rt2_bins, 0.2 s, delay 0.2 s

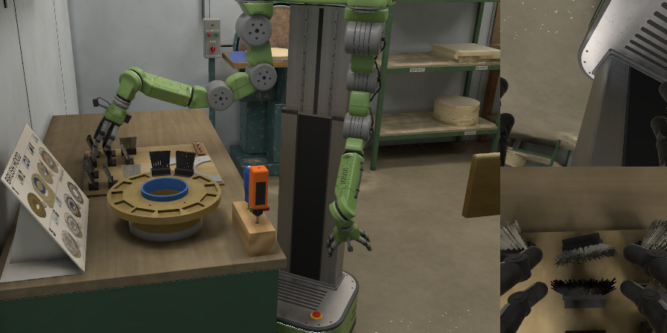R 424 -630 936, 32 -38 -87, -77 -64 0, 70, tips 18 -43 147, 18 43 147, -18 42 147, -18 -43 147. L 88 215 556, -53 0 -85, 36 -90 -23, 126, tips 18 74 147, 18 -74 147, -18 -74 147, -18 74 147. Base. Camera 1836 622 1577, -84 -39 -37, -43 90 2

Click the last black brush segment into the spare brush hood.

0 128 128 128 128 128 128 113 128 128 128 128 128 128 128 128 128 128 128 128 128 128 128 128 128 128 0 128 128 128 128 128 128 128 128 128 128 128 128 128 128 128
